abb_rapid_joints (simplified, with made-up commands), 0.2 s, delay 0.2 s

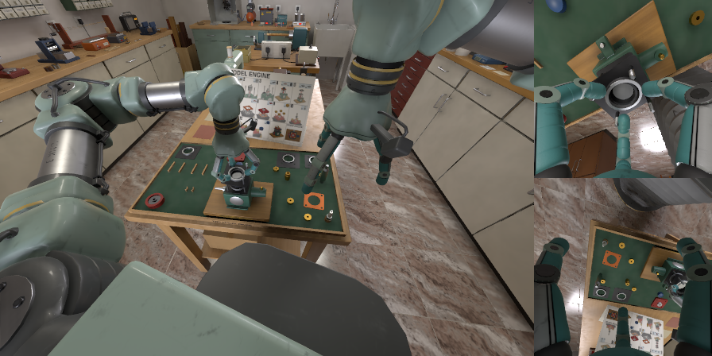R joints 111 14 -76 104 -111 128 140, 383 -3 292, 0 0 -100, 0 100 0, 142, tips 0 -82 147, 71 41 147, -71 41 147. L joints 100 55 -89 121 -119 116 -48, 414 256 152, -1 0 -100, 24 -97 0, 50, tips 0 35 137, 28 -16 134, -29 -15 135. Torso joints 280. Base. Head 22 47. Camera 100 31 534, 63 25 -74, 37 -93 0
T_ROB_R: MoveAbsJ [110.8,13.6,-76.3,103.9,-111.1,127.9,139.8], v10, fine, tool0;
T_ROB_R: g_MoveTo 142.1;
T_ROB_R: Set_thumb [0.0,-81.8,146.7];
T_ROB_R: Set_index [70.7,40.8,146.7];
T_ROB_R: Set_middle [-70.7,40.8,146.7];
T_ROB_L: MoveAbsJ [99.6,54.7,-89.4,120.8,-119.3,115.8,-48.2], v10, fine, tool0;
T_ROB_L: g_MoveTo 50.4;
T_ROB_L: Set_thumb [0.0,34.7,136.7];
T_ROB_L: Set_index [27.9,-15.8,133.8];
T_ROB_L: Set_middle [-29.1,-15.2,135.0];
Set_torso [280.1];
Set_base [0.0,0.0,0.0];
Set_head [21.7,47.2];

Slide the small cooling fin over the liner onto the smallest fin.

T_ROB_L: MoveAbsJ [101.5,51.8,-92.4,123.4,-124.6,118.6,-44.4], v60, fine, tool0;
T_ROB_L: g_MoveTo 51.6;
T_ROB_L: Set_thumb [0.0,35.3,137.4];
T_ROB_L: Set_index [26.9,-17.9,134.2];
T_ROB_L: Set_middle [-29.9,-16.1,135.9];
Set_base [-0.1,0.0,0.0];
